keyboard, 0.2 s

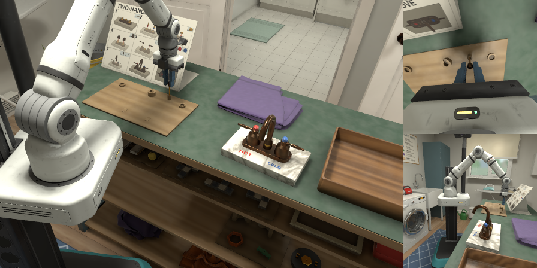R -91 665 1173, 1 100 1, 85 -1 -53, 16. Base. Camera 753, 3 61 79, 100 -6 0

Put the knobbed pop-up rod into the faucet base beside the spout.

> x16
